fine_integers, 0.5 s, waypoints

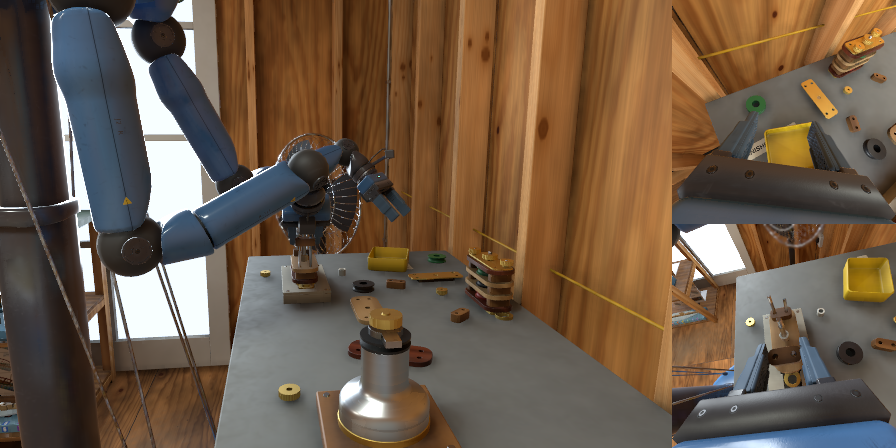R 386 70 989, 2 71 -71, 100 -2 0, 43. L 652 281 997, 58 -43 -69, -61 -79 -2, 70. Base. Camera 312 -972 1227, 13 97 -20, 99 -14 0
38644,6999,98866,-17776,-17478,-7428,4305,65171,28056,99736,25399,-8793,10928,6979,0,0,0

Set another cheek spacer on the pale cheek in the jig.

38640,7000,94523,-17789,-17476,-7423,3290,65205,28082,99702,25396,-8790,10928,6979,-12,4,-2
